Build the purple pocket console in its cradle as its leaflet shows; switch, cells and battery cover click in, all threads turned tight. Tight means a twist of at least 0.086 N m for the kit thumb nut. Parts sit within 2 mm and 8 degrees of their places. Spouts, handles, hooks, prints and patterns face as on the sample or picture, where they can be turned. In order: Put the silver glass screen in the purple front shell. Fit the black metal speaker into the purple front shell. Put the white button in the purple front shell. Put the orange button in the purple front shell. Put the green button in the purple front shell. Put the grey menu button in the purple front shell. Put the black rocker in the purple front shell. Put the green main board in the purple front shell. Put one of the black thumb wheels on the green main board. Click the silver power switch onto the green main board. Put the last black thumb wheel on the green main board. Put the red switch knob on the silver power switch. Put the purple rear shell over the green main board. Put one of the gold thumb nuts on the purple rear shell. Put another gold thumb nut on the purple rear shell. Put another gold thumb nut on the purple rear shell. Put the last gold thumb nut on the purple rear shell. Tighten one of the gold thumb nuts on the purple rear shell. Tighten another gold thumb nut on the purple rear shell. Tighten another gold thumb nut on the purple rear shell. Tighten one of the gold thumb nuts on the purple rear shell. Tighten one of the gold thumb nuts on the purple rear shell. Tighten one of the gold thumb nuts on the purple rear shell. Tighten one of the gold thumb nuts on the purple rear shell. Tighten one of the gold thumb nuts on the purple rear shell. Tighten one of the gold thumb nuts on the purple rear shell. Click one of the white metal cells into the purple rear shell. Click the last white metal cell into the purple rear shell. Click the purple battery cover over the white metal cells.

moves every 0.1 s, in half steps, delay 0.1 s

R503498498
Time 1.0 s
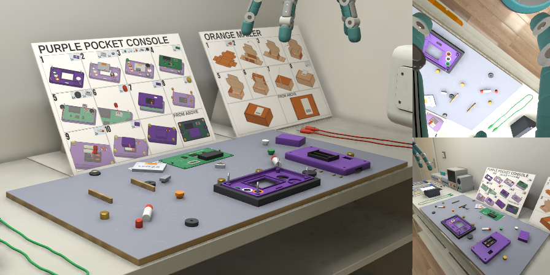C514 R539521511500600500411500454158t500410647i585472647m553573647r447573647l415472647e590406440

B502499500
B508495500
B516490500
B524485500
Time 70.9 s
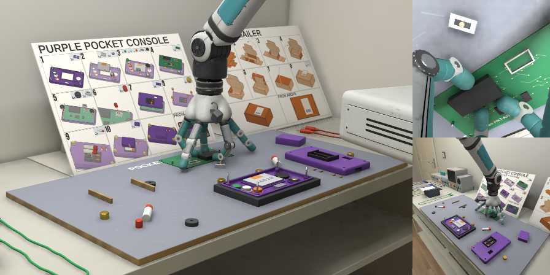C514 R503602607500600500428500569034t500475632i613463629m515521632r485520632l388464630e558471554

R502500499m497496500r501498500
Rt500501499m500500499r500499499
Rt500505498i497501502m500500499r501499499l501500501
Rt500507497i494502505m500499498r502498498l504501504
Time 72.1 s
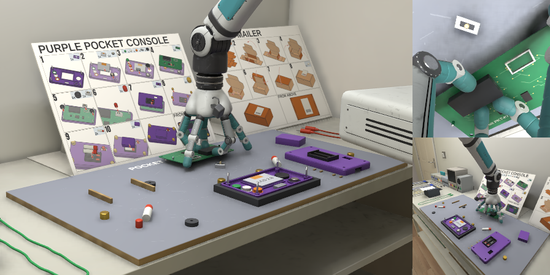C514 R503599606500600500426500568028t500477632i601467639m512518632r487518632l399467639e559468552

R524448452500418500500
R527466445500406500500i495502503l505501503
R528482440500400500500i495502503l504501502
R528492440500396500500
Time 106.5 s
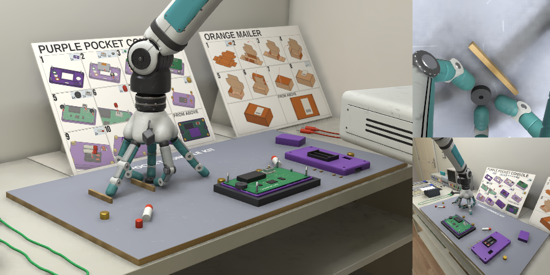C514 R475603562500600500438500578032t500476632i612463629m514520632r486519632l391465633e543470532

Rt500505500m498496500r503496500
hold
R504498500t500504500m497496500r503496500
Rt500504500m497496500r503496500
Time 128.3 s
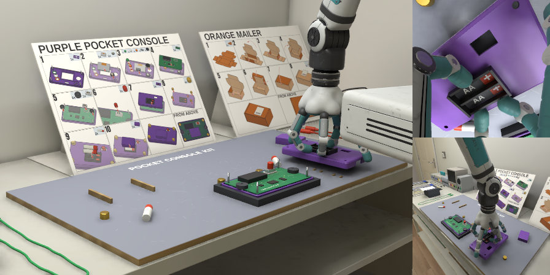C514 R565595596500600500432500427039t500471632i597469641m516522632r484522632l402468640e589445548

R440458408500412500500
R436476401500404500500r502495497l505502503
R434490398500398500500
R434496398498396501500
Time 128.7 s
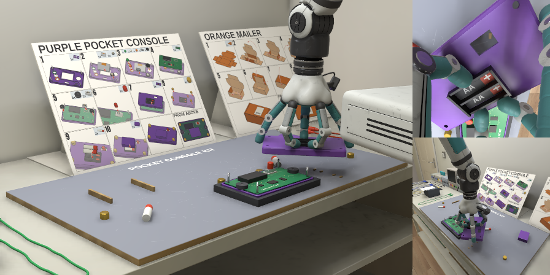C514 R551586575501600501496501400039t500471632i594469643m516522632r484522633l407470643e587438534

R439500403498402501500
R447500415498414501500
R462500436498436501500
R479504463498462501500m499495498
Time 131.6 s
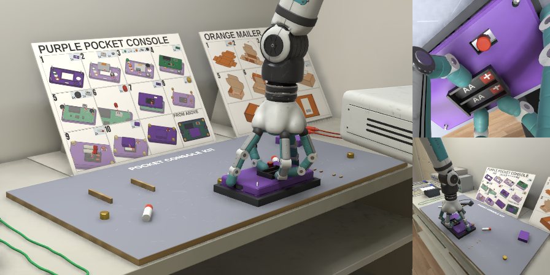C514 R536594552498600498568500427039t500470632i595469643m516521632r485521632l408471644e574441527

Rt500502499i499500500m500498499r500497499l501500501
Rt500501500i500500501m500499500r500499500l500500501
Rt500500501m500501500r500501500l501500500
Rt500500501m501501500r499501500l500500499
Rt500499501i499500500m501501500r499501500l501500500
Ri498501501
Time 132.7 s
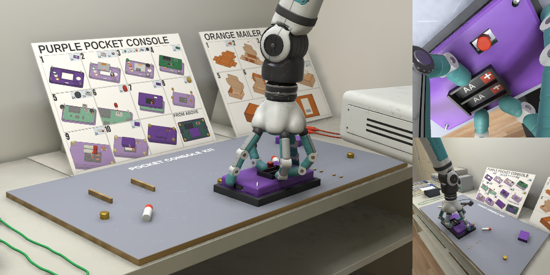C514 R536594552498600498568500427042t500469632i595469643m517522632r484523632l407471644e575440527

R504484500i507498496m501502500r498502500l493497496
R503490501i512496492m501503501r498502501l487496492
Rt500500499i513496491r498502501l485495490
R502498499i510497492l488496491
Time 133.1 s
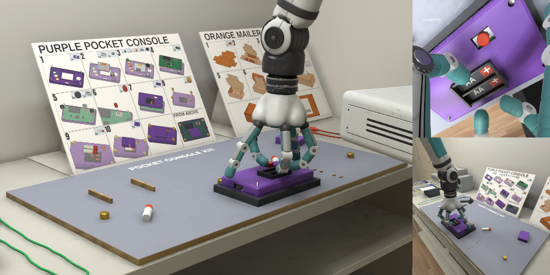C514 R536591552498600498568500427045t500468633i600467640m518524632r482524632l402468641e577439525

R502498499i508498493l491497492
Ri505498495
R500494500500504500500t500497504m502503504r498503504
R498488501500510500500t500494508i502499498m504506508r496506508l498499498
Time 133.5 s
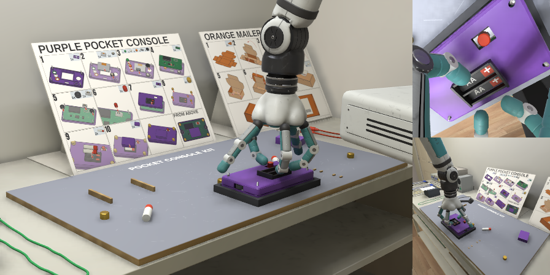C514 R536591552498600498568500427047t500468632i611464631m518525633r482525633l390464631e577439525

R490480504500526500500t500492510m506508510r494508511
R481472507500550500500t500491510m506508510r494508510
R471476511499572498500t500494506
R464486513499588498500
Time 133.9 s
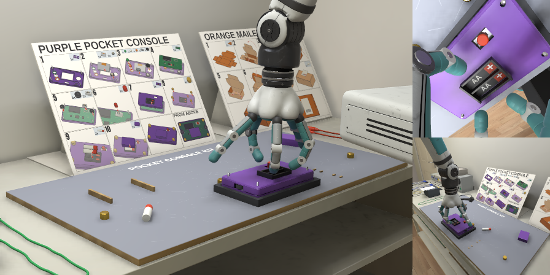C514 R533587553498600499551500414066t500460643i613463629m524533643r476534643l388464629e579438524

R460496516499596498500
R460498516499598498500t500499500
R460498516499598498500
R460498516500598500500
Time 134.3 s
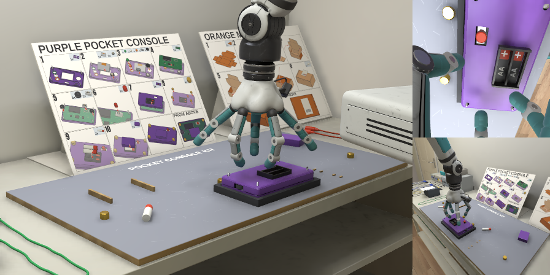C514 R524586556499600499485498401073t500456646i613463629m526536646r474536646l388464629e575440525

R459498514500598500500
R459498514500598500500
R460500516499598498500
R460500516499598498500
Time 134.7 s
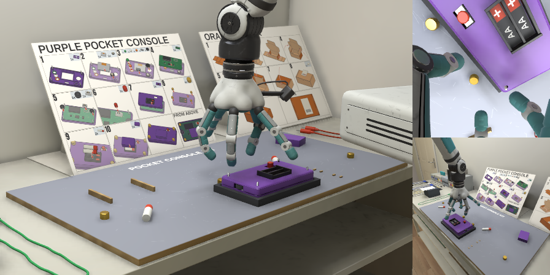C514 R515585559499600499422499437073t500456646i613463629m526536646r474536646l388464629e570443527

R462504514502596499500
R465522512502588499500
R471536511500574500500
R481534507501550502500
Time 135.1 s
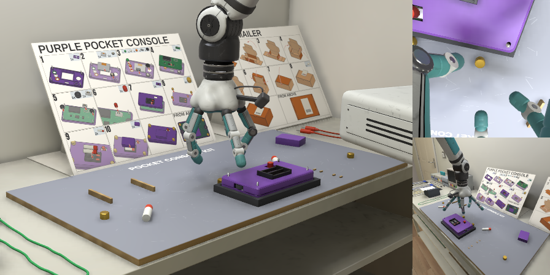C514 R506588563500600500400500502073t500456646i613463629m526536646r474536646l388464629e564448529

R492522503501526502500
R498510501501510502500
hold
hold
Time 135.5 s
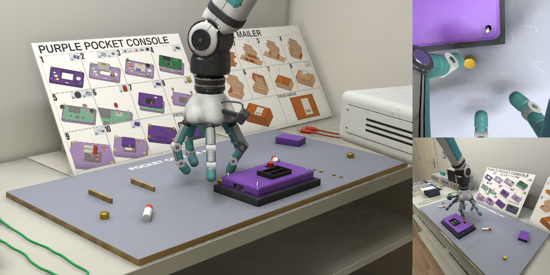C514 R503594564500600500404500527073t500456646i613463629m526536646r474536646l388464629e560452532

hold
R503502498
R503508498
R504512500
R503512501
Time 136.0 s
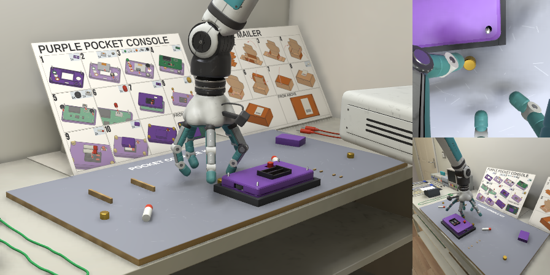C514 R503595564500600500404500527073t500456646i613463629m526536646r474536646l388464629e559453532

R498508501
R494502499
R490498499
R486498500
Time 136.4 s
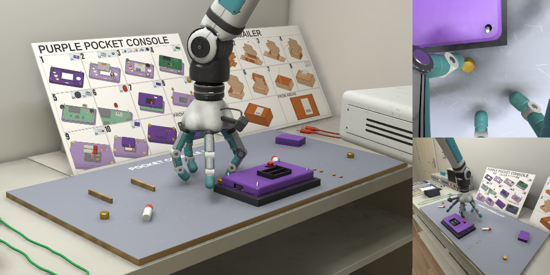C514 R502597564500600500404500527073t500456646i613463629m526536646r474536646l388464629e558454532

R481498500
R478498499
R479498501
R481498500
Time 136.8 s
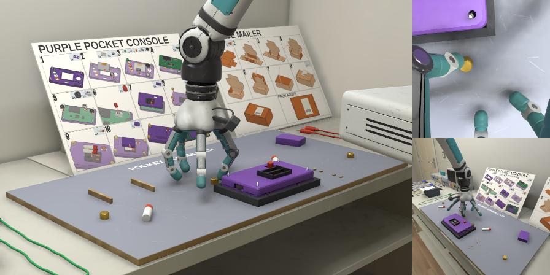C514 R498597564500600500404500527073t500456646i613463629m526536646r474536646l388464629e556456532

R486498500
R493496500
R500494500
R502492499
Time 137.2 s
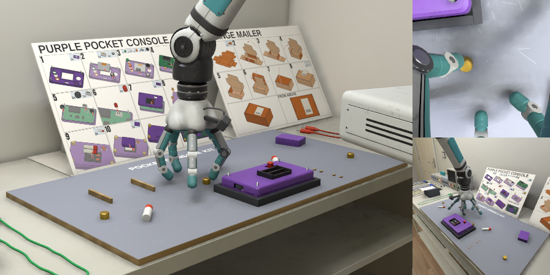C514 R495597564500600500404500527073t500456646i613463629m526536646r474536646l388464629e554457532

R502488499
R502484499
hold
hold
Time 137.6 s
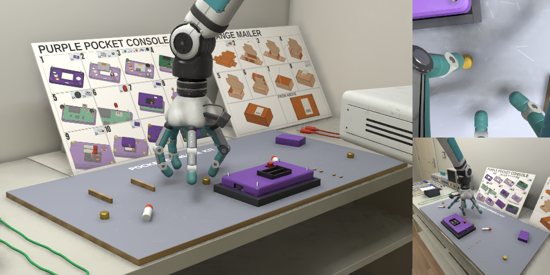C514 R494595564500600500404500527073t500456646i613463629m526536646r474536646l388464629e555456532

hold
hold
R509492504500504500500
R518486510500512500500
R539488525500532500500
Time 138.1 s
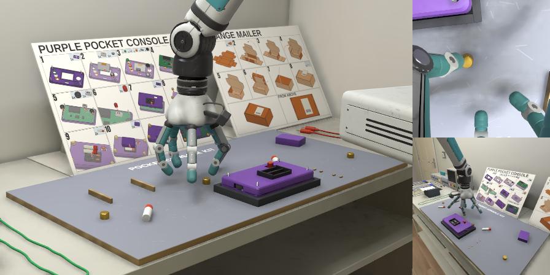C514 R495594564500600500404500528073t500456646i613463629m526536646r474536646l388464629e556456532

R563494541500550500500
R583498557500566500500
R593498562500576500500
R586498557500572500500
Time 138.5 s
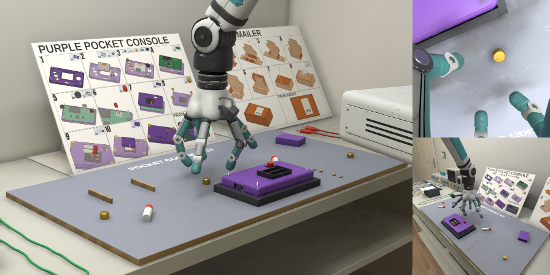C514 R504593571500600500415500553073t500456646i613463629m526536647r474536646l388464629e562452536

R574498546500560500500
R548502531500540500500
R524504516500520500500
R509502504
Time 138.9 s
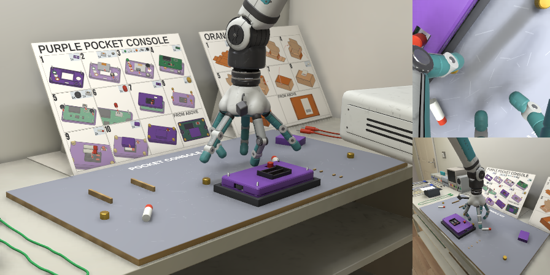C514 R522593583499600500453500588073t500456646i613463629m526536647r474536646l388464629e569450541

R504498500
R503498498502500499500
hold
R502498499
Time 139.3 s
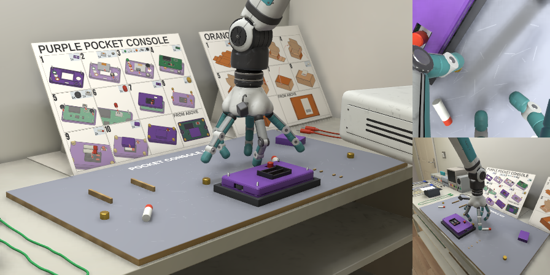C514 R523594584500600500456500590073t500456646i613463629m526536647r474536646l388464629e569450541

hold
R503504501
R503510501
R502512499
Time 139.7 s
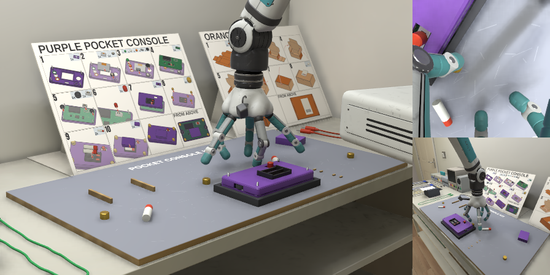C514 R523594584500600500456500590073t500456646i613463629m526536647r474536646l388464629e569451542

R502512499
R503508501
R505502504
R510498508
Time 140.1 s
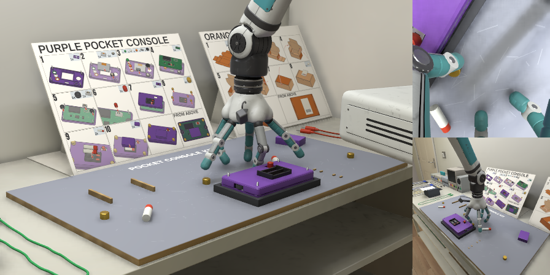C514 R523597584500600500456500590073t500456646i613463629m526536647r474536646l388464629e568452543

R516498511
R517498513
R517498513
R515498512
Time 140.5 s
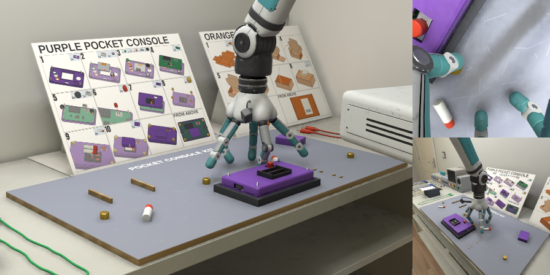C514 R526597587500600500456500590073t500456646i613463629m526536647r474536646l388464629e569452544

R515498512
R513498509
R508498505
R506498501
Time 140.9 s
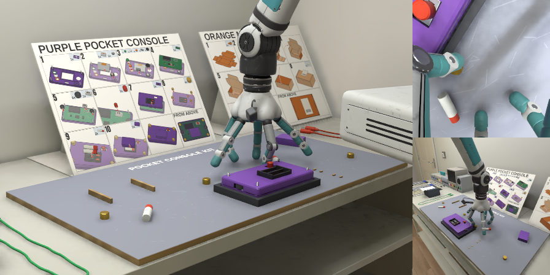C514 R528597589500600500456500590073t500456646i613463629m526536647r474536646l388464629e570452545

hold
hold
hold
R502494499
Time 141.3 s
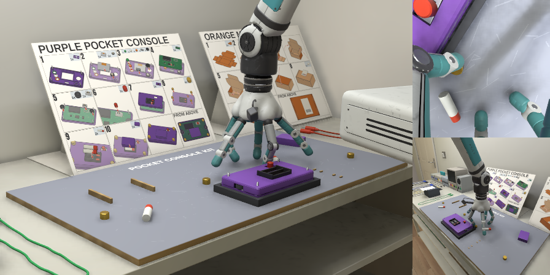C514 R528597589500600500456500590073t500456646i613463629m526536647r474536646l388464629e570452545

R503490501
R509490504
R514494508
R511498507
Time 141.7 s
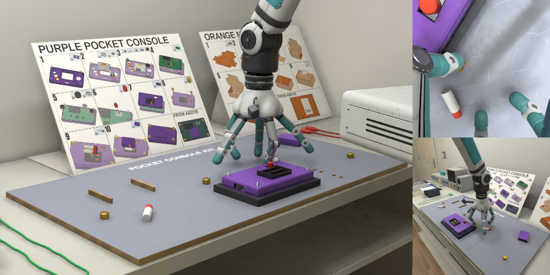C514 R529596590500600500456500590073t500456646i613463629m526536647r474536646l388464629e571451545

R508502505
R504504502
hold
R500500500
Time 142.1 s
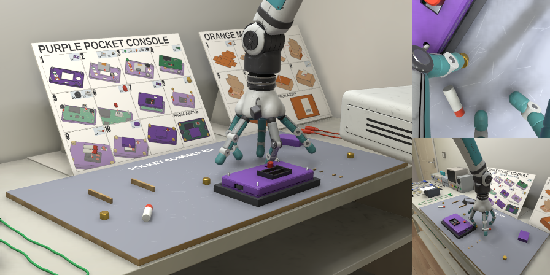C514 R530596591500600500456500590073t500456646i613463629m526536647r474536646l388464629e572452546

R497500502
R496498505
R494498506t500500501
R496498505
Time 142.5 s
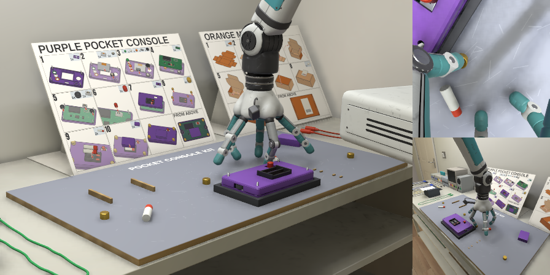C514 R529596592500600500456500590073t500456646i613463629m526536647r474536646l388464629e571452546

hold
hold
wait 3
R499500503
R496500505
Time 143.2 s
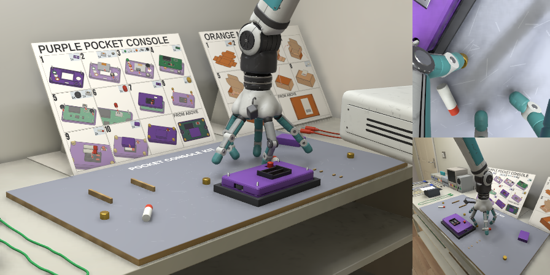C514 R529596592500600500456500590073t500456647i613463629m526536647r474536646l388464629e571453547

R491498508
R486498511
R484500512
R486500511
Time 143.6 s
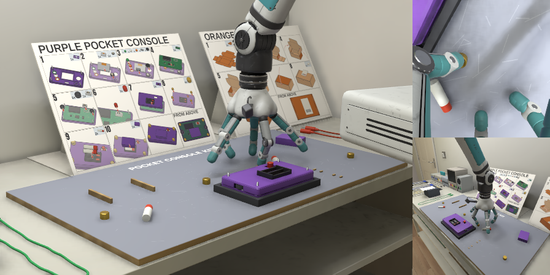C514 R526596594500600500456500590073t500455647i613463629m526536647r474536646l388464629e570454547

R489498509t500501499
R493498507
R498496504
R500494500
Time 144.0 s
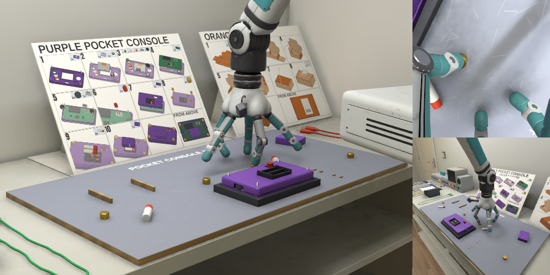C514 R523596596500600500456500590073t500456646i613463629m526536647r474536646l388464629e568456548

R502488499
R502484499
hold
hold
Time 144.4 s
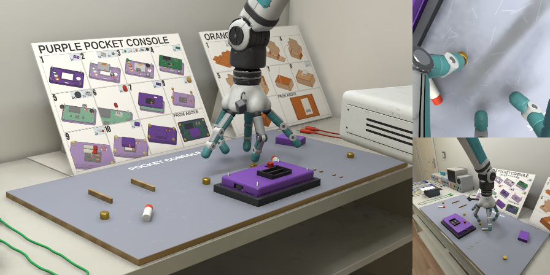C514 R523594596500600500456500590073t500456646i613463629m526536647r474536646l388464629e569455548

hold
R504496500t500504496m498497497r503496496
R503496498500502500500t500508492m496495493r505494492
R504498495500506500500t500510488m494492489r506492488
R506498494500510500500t500510490m494492489r506492490
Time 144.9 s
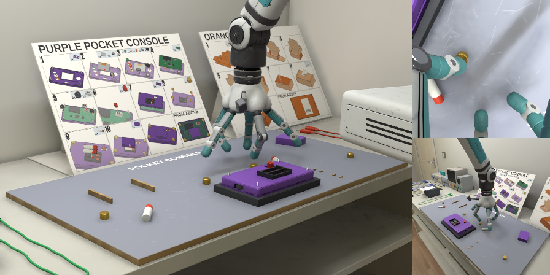C514 R523594596500600500456500590065t500460642i613463629m524533644r476532643l388464629e569454547

R508498490500516500500t500510494m494492493r506491494
R509498487500522500500m494492496r506491497
R510498482500526500500m494492499r504494499
R512498481500530500500t500502500m496495499r503496499
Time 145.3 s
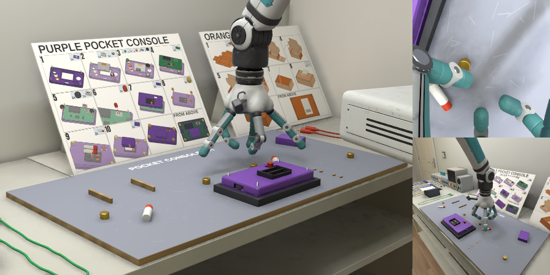C514 R525594594500600500470500595037t500473633i613463629m516522633r485521633l388464629e570453547

R513498480500532500500t500503500m497496500r503496500
R513500480498532501500t500504500r502497500
R510502482499530503500t500504500
R509506485500526500500t500502499m499499499r500500499
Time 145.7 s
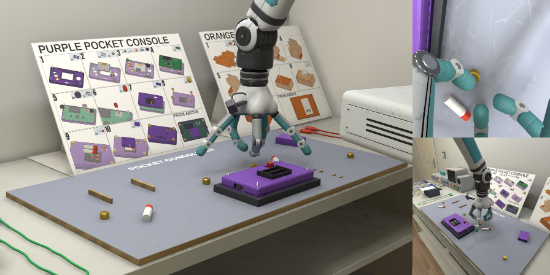C514 R527594590500600499493501600028t500477633i613463629m513517633r487517632l388464629e571452545

R507510489500518500500t500504498i497501503m498497498r502498498l502501503
R506512491500512500500t500499500i500501500m500499500r500501500l499500500
R507508496t500501500i499500501m499499500r501499500l501500501
R505502497500502500500t500502499i496501504m498498499r502498499l504501503
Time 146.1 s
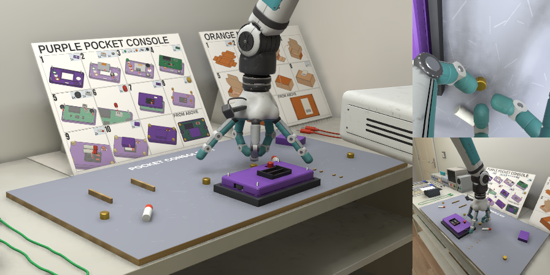C514 R528597588500600500506500600024t500479632i611464630m512516632r488516631l387464630e570452545

Rt500505497i494502505m497497497r503496498l507502506
R502498499t500500501i501500499m501501501r499501501l496499496
Rl495499496
Rl495498496
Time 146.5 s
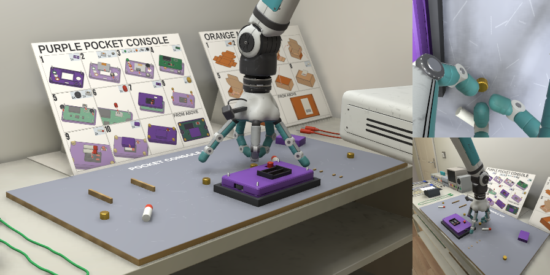C514 R528597587500600500506500600020t500481631i609465633m510515631r490515631l394465635e570452545

R503500501l496499496
R503504501l496499496
R502510499l497499497
R502516499
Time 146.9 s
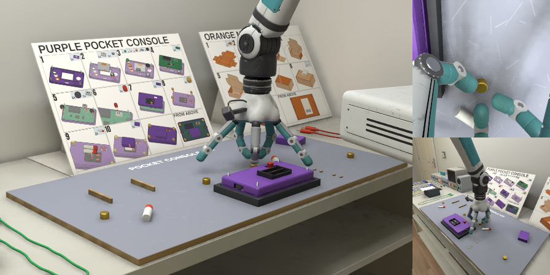C514 R528598588500600500506500600025t500480632i612464630m512516633r488517632l389464631e570452545

R502520499
R502516499
R502512499
hold
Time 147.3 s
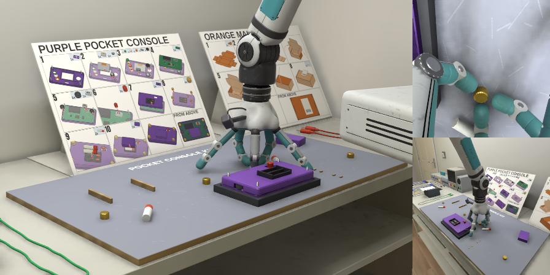C514 R528602587500600500506500600025t500479633i612464630m512516633r488517632l387464629e568455547

R504500500
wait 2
Rt500502500m499499500r501499500
Rt500505500m497496500r503496500
hold
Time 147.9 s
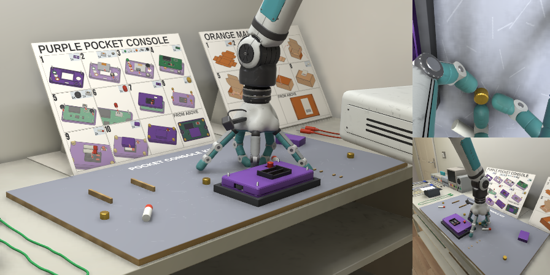C514 R528602588500600500506500600024t500480633i612464630m512516633r488517632l387464629e568455547

Rt500505500m497496500r503496500
Rt500505500m497496500r503496500
Rt500505500m497496500r503496500
Rt500500499m499499499r500499499
